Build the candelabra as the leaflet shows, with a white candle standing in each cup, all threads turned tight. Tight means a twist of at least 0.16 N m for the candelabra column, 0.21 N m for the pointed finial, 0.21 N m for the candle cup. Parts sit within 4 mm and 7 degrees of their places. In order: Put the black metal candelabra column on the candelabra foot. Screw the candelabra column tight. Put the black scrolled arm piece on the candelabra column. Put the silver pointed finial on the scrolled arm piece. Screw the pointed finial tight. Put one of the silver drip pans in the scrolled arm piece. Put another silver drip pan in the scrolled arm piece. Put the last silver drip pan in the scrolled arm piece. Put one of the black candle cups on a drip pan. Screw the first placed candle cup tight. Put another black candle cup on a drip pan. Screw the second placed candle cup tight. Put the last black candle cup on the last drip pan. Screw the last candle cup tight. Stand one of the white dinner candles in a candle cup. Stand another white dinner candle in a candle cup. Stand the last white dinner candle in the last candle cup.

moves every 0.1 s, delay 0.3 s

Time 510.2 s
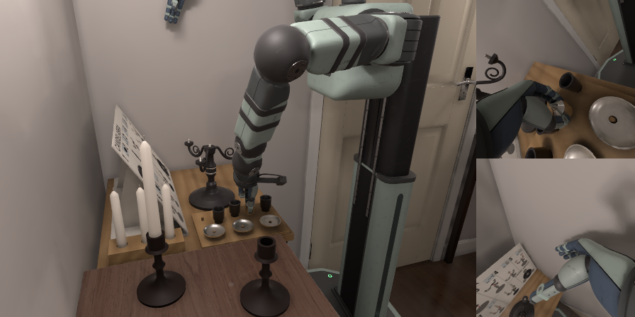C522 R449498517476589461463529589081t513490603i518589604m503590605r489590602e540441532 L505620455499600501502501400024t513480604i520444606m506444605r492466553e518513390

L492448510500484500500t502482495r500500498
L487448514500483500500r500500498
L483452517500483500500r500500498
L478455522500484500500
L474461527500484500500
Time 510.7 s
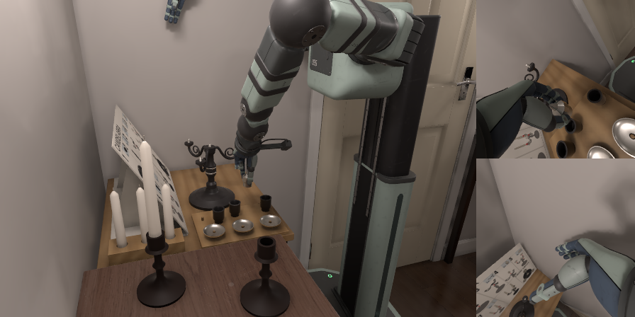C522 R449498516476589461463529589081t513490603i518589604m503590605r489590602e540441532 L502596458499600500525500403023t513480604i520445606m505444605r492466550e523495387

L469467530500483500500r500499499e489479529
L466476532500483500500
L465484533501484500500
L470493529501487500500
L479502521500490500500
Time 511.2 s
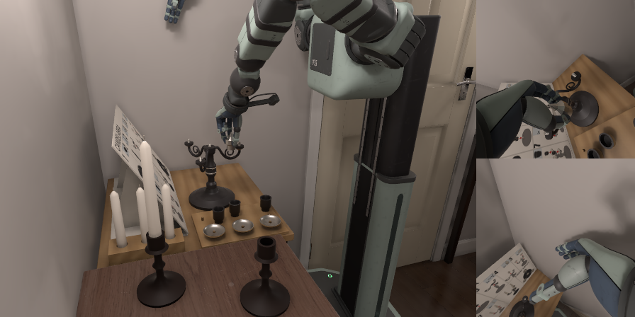C522 R449498517476589461463529589081t513490603i518589604m503590605r489590602e540441532 L489576471499600499553500415023t513480604i520445606m505444605r492465548e520482399

L488505512500493500500
L495502505
hold
L502499499500500501500
hold
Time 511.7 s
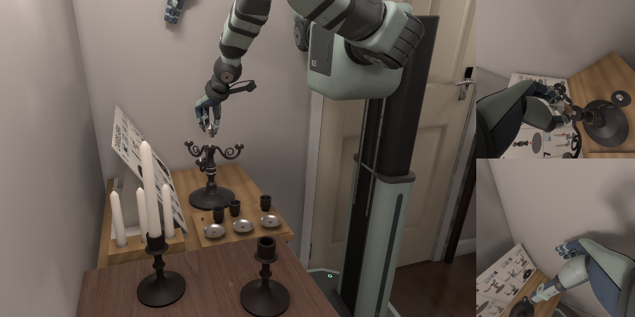C522 R449498517476589461463529589081t513490603i518589604m503590605r489590602e540441532 L477575482499600500568500427023t513480604i520445606m505444605r492465547e514482412

hold
hold
L501505500
L501509499
L501511499
L500509499
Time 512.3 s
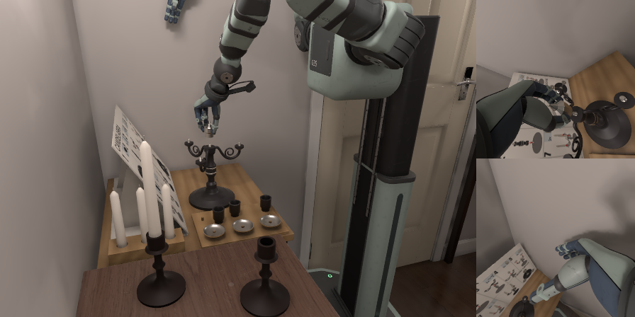C522 R449498517476589461463529589081t513490603i518589604m503590605r489590602e540441532 L477575482499600500568501427023t513480604i520445606m505444605r492465547e513483412

L501506499
hold
hold
hold
hold
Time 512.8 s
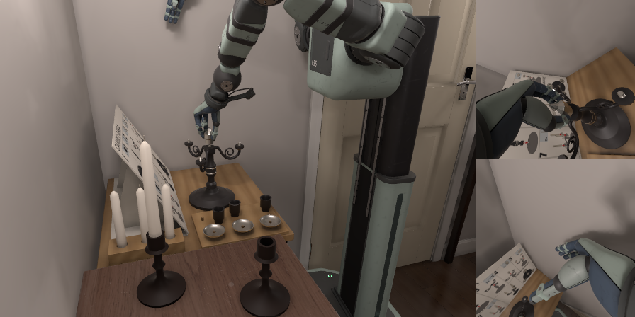C522 R449498517476589461463529589081t513490603i518589604m503590605r489590602e540441532 L477580482499600500568501427023t513480604i520445606m505444605r492465547e512486412

L501499501
L500501501
L500503501
L501505500
L501504500
L501499500
hold
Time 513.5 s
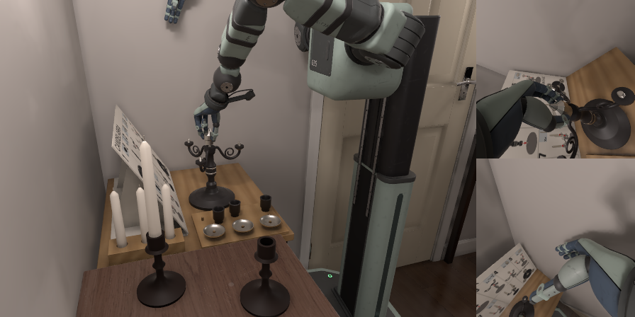C522 R449498517476589461463529589081t513490603i518589604m503590605r489590602e540441532 L476581482499600500568501427023t513480604i520445606m505444605r492465547e512486412

hold
hold
hold
hold
hold
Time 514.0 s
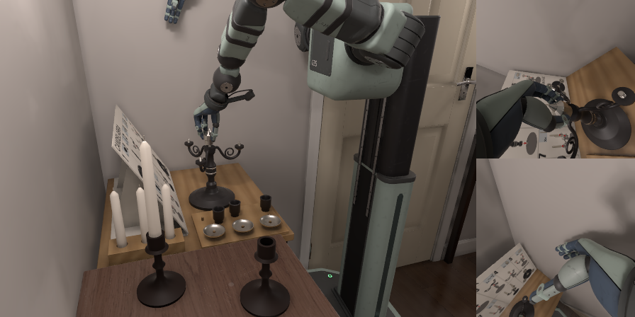C522 R449498517476589461463529589081t513490603i518589604m503590605r489590602e540441532 L476581482499600500568501427023t513480604i520445606m505444605r492465547e512486412

L500500500
L499500499
L500500499
L502500498
hold
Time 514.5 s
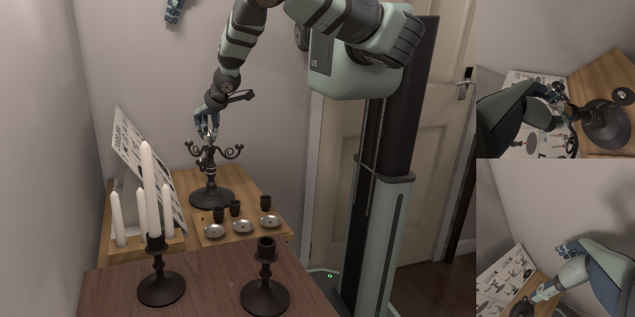C522 R449498517476589461463529589081t513490603i518589604m503590605r489590602e540441532 L476581482499600500568501427023t513480604i520445606m505444605r492465547e512486412

L503500499
L504500500
L504500501
L503500502
hold
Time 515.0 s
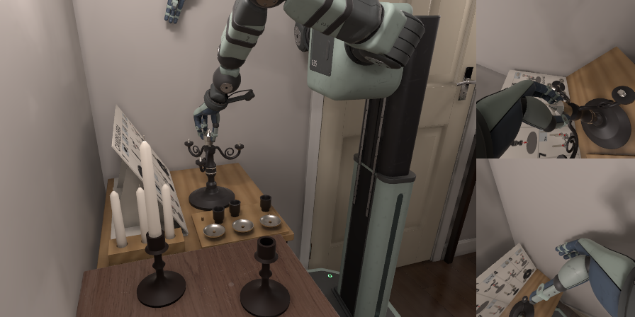C522 R449498517476589461463529589081t513490603i518589604m503590605r489590602e540441532 L477581482499600500568501427023t513480604i520445606m505444605r492465547e512486412

L501500502
L500500502
L499500502
L498499501
hold
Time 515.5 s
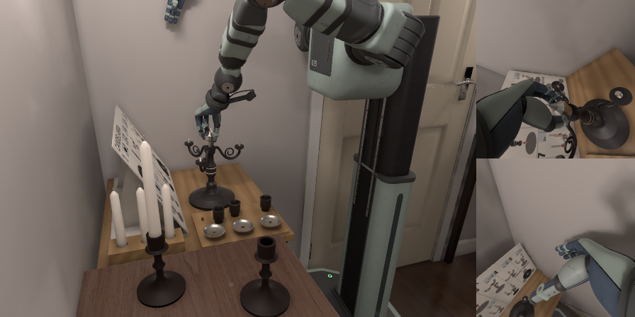C522 R449498517476589461463529589081t513490603i518589604m503590605r489590602e540441532 L477581482499600500568501427023t513480604i520445606m505444605r492465547e512486413

L498498500
L498499499t502482495i498511497m501506498r499499499
L499499499
L501499500
L502499500
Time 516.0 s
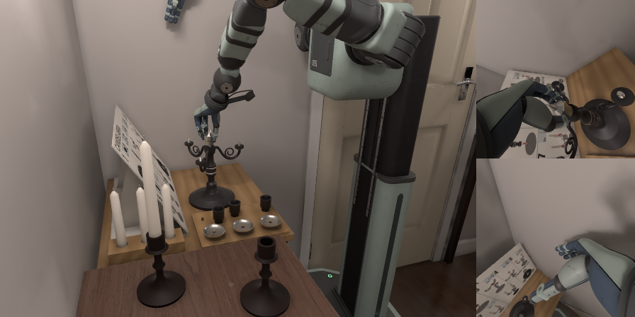C522 R449498517476589461463529589081t513490603i518589604m503590605r489590602e540441532 L476581482499600500568501427023t513480604i520445606m505445605r492465547e512486413

L502499500
hold
hold
hold
L501501500
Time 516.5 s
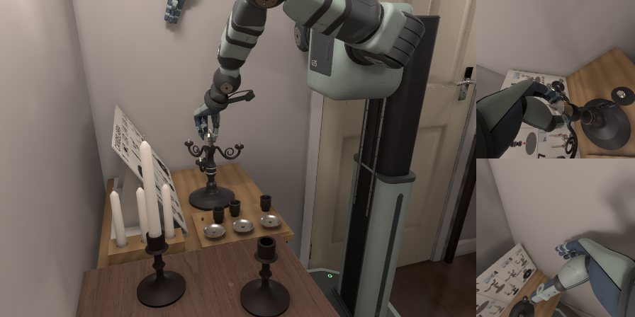C522 R449498517476589461463529589081t513490603i518589604m503590605r489590602e540441532 L477581482499600500568501427023t513480604i520445606m506444605r491464546e512486412

L501502500
L501502500
hold
hold
L501500500500523499500
L502500500500546499500t501483496i498510497
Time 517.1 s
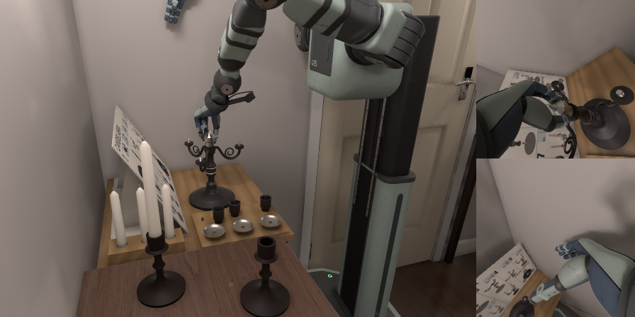C522 R449498517476589461463529589081t513490603i518589604m503590605r489590602e540441532 L477582482499600500568501427023t513480604i520445606m506444605r491464546e511487412

L502500500500557500500
L502500500500558500500
L502500500500558500500t501484496i499510497m500505498
L502500500500554500500
L502499499499534500500
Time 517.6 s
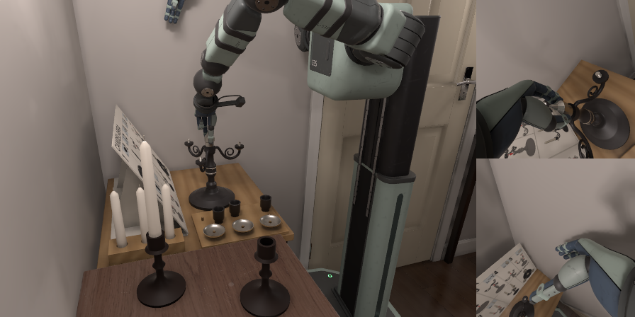C522 R449498516476589461463529589081t513490603i518589604m503590605r489590602e540441532 L477582482499600500502500400023t514480605i519444606m506445605r491464546e510489414

L502499499499513500500
hold
Lt499485496
hold
hold
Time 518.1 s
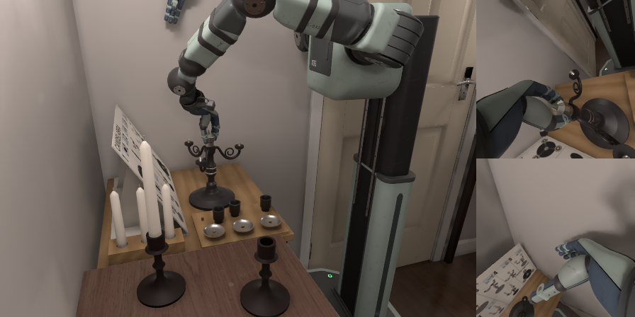C522 R449498517476589461463529589081t513490603i518589604m503590605r489590602e540441532 L477582482499600500452500412023t514480605i520444606m506444605r491464546e507490425

L501500500501500500500t500492499i499505499m500503500
L501500500501497500500t501500500i500499500m500501500
L501500500500478500500t501500500m500499500e504501479
L501500499500456500500t501500500i500499500
L502499499500444500500t501500500i500499500m500499500
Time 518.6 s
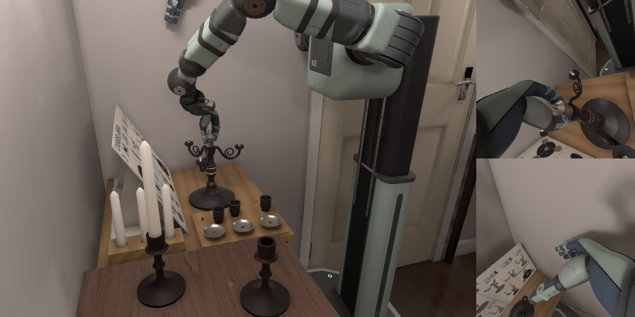C522 R449498517476589461463529589081t513490603i518589604m503590605r489590602e540441532 L477582482499600501454501411025t513481605i520444606m506444605r491464546e507491424

L502498499500443500500t500501500i500499500m500499500
L501499500500443500500t500504500i500495500m500495500
L500500500500443500500t499503499i500494499m500495499r500501504e501496500
L500499501500446501500t499501499i500496499m499495499r500501505
L500499501500451501500m499499500r500500505e492499526
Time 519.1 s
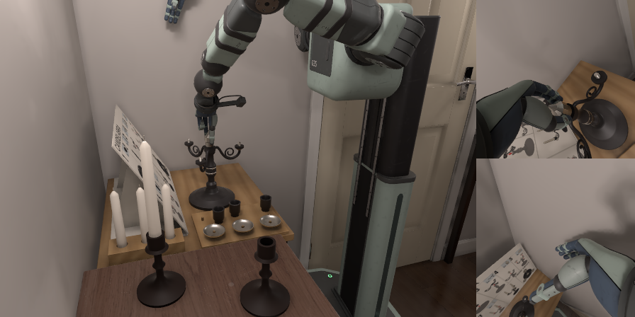C522 R449498516476589461463529589081t513490603i518589604m503590605r489590602e540441532 L477582482500600500532500405029t514483605i520442606m506441606r491464546e511489411

L500499501500453500500t499495500i500505500m499504500r501501506e489505536
L500500501500453500500i500504500
L500499501500456501500i500504500m500504500
L500498501500472501500t500496500i500505500m500504500
L501499500499492500500m500504500
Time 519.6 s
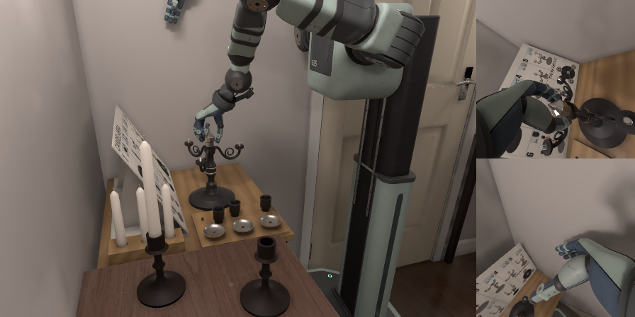C522 R449498517476589461463529589081t513490603i518589604m503590605r489590602e540441532 L477582482500600501597500476029t512481604i520440605m505439605r492466555e508488425

L501500498499517499500t500501500i500505500m500499500
L501500498500537499500t501497500i499501500m500501500e507491460
L501500498501547500500t501491498i499503499m500504499r500500498e512483462
L501499499501550501500t501485496i499506498m500507498e512482476
L501498500501552500500t500486496i499507498r500500497
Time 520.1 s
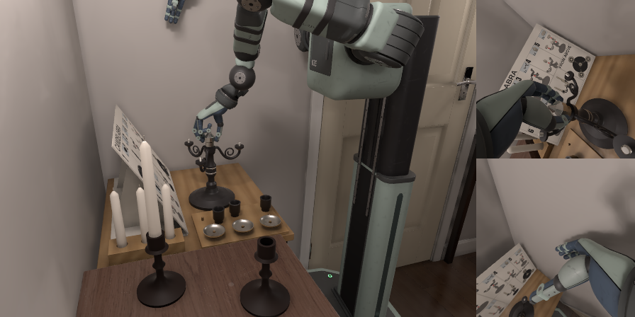C522 R449498517476589461463529588081t513490603i518589604m503590605r489590602e540441532 L477582482500600500597500475026t513481605i520444606m505441605r492466555e509486426

L500498501501555500500t499486497i499509498m500507498
L500499501501557500500r500500498
L500498500501558501500t499486496i499508498r500500498
L500499500501558501500i499507498r500500498
L500499501500558500500
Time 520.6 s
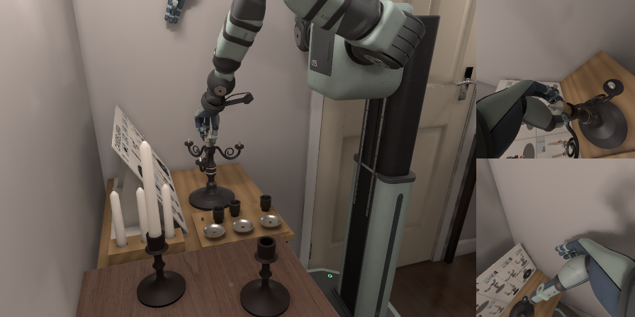C522 R449498517476589461463529589081t513490603i518589604m503590605r489590602e540441532 L477582482500600500537500407023t513479605i520444605m505443605r492466552e512483416

L500498501500549500500t499491498i499504499m500504499
L500498501500529501500t500499500i500501500m500501500r500500501
L501499501500501501500t500501500i500499500m500499500
L501499501500471500500
L501499500500451500500t499500500i500499500m500499500
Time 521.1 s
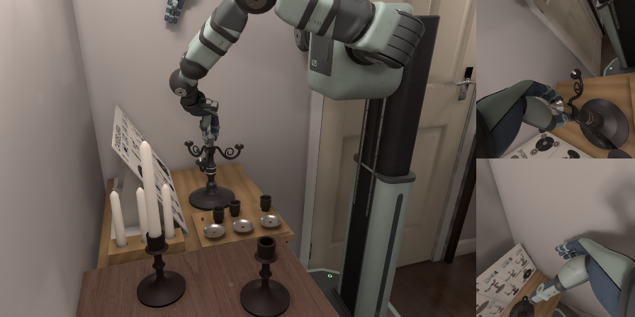C522 R449498517476589461463529589081t513490603i518589604m503590605r489590602e540441532 L477582482500600501453501412024t514480605i520443606m505443606r492466550e508489427

L502499499500444500500t499500500i500499500m500498500e510490471
L502499500500442500500t500503500i500496500m500495500
L501499501500442500500t500504500i500495500m500496500r500500502
L500499501500444500500t500502500r500500503
L500499501500447500500i499498500
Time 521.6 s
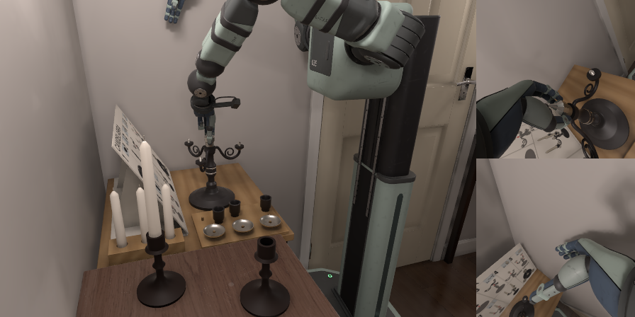C522 R449498516476589461463529589081t513490603i518589604m503590605r489590602e540441532 L477582482500600500529500404029t513482605i521441606m505440605r492466551e512484416

L500499501500450501500t500497500i499503500m500502500r500500503e496494536
L501499501500452501500t500494500i500507500m500505500
L501499501500453501500t500494500m500505500
L500498501500461501500t499495500i500507500m500505500
L500499500500479500500t500499499i499502499m500501499
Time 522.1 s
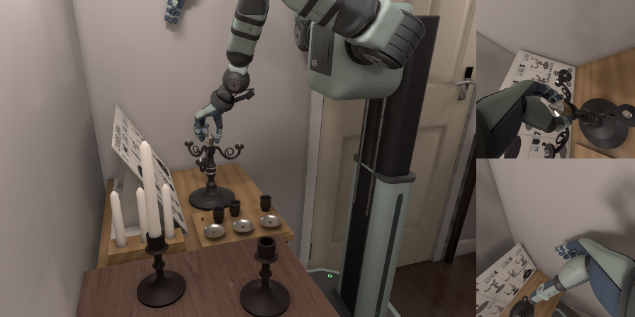C522 R449498517476589461463529589081t513490603i518589604m503590605r489590602e540441532 L477582482500600501594500466030t513482605i520440606m505440606r492466555e511480430

L501500499500502499500t501494498i499503498m500504498r500500499
L501500498500526499500t502488497i499505498m500506497r500500497
L501500498500542500500t501489498m500505498
L501499498500548500500m500505499
L501499499500549500500t499488497m500506499r500500498
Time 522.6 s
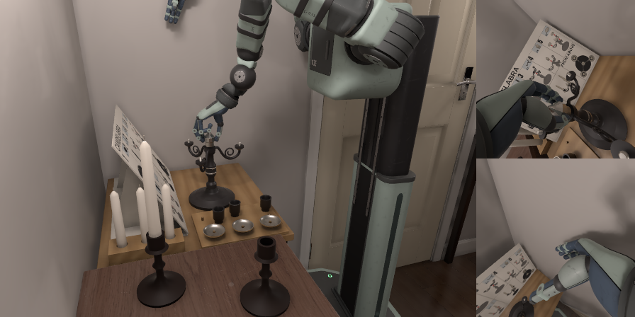C522 R449498517476589461463529588081t513490603i518589604m503590605r489590602e540441532 L477582483500600500599500484024t513479604i520444605m505442605r492466555e511480436

L500500499501551501500t499487496i499506498m500507498r500500498
L500500500501555501500t498486496i499507498r500500498e500514475
L499499500501557500500r500500498
L499499500501558500500i499506499r500500498
L499499500501558500500r500500498
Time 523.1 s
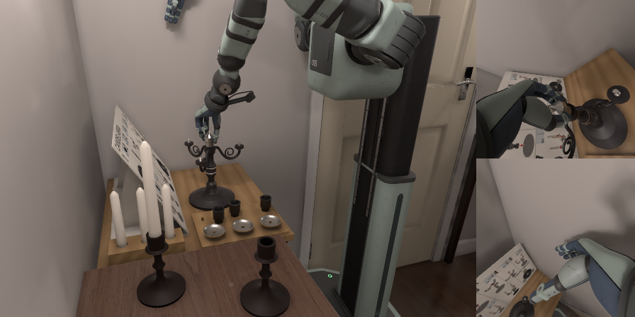C522 R449498517476589461463529589081t513490603i518589604m503590605r489590602e540441532 L477582482500600500550500413023t515479604i520445605m505443605r492466551e512483416

L499499501500558501500
L499499501500544501500r500499498
L499499501500522500500
hold
L500499501
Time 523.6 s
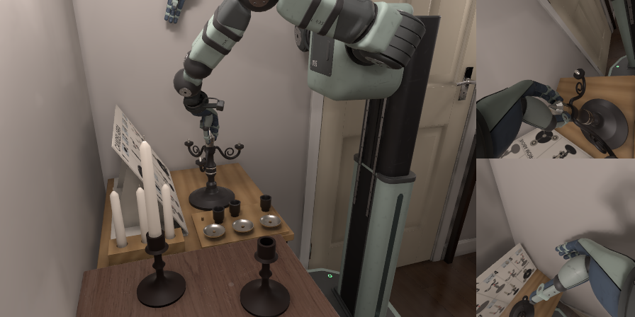C522 R449498517476589461463529589081t513490603i518589604m503590605r489590602e540441532 L477582482499600500462500408023t515479604i520444605m505443605r492466549e509487424

L501500500t496486496r499499499
hold
hold
hold
hold
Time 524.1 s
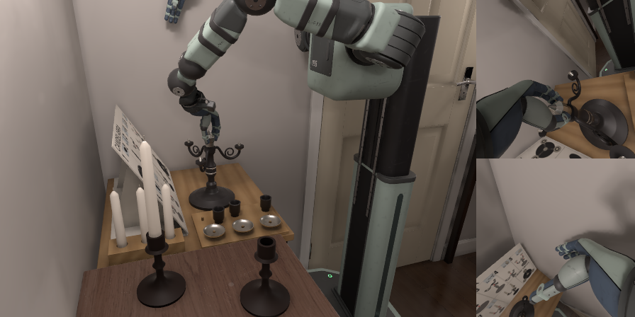C522 R449498517476589461463529589081t513490603i518589604m503590605r489590602e540441532 L477582481500600500452500412023t514479604i520444605m505442605r491464547e508489427

L499499502t498492498i500503499m500504499
L499499502500497501500t500499500i500501500m500501500
L499499502500478501500t500501500i500499500m500499500
L500499501500456500500
L501499500501445500500t499500500i499499500m500498500
L502499500501443500500
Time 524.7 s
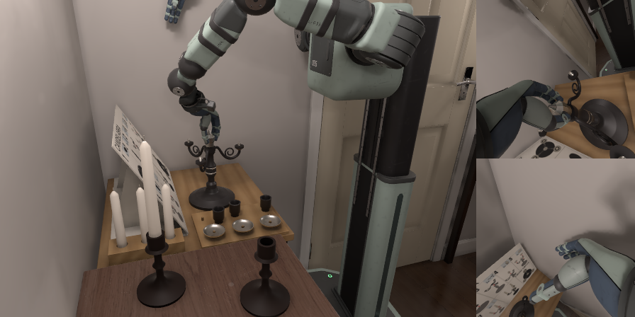C522 R449498517476589461463529589081t513490603i518589604m503590605r489590602e540441532 L477582482499600500456500410025t514480604i521444605m505442605r491464547e508488425

L502499500500442500500t501503500i500496500m500496500e506492489
L501499500500442500500m500497500
L500499501500446500500t500502500
L499500501500450500500t499499500i500501500m500501500r500502506
L499500501500452501500t499495500i500506500m500504500r501502509
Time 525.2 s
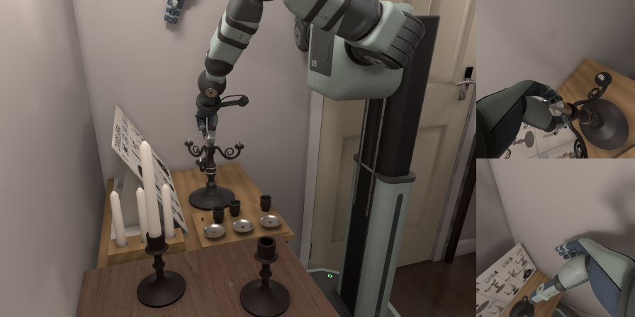C522 R449497517476589461463529589081t513490603i518589604m503590605r489590602e540441532 L478582482500600500552500414031t514482605i520440606m505439605r491464547e512482417

L500499501500452501500t499494500m500505500
L501498501500457501500i500506500m500505500
L501498500500474500500t500501500i499501500m500505500
L501499499499494500500t501496499i499504499m500503499
L501500498499519499500t502489497i499506498m500505497r500500498
